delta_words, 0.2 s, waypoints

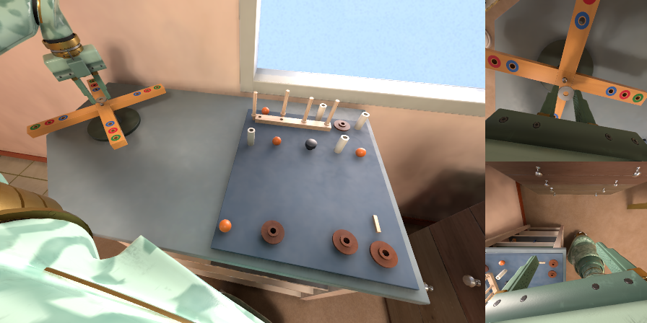R 455 176 -11, 0 100 0, 5 0 -100, 110. L -416 320 491, 1 100 0, 79 0 61, 29. Base. Head 30 52. Camera 433, 0 79 62, 100 0 0

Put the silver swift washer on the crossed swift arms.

R right 0 L left 1 up 1 near 1 close 12 B500500500
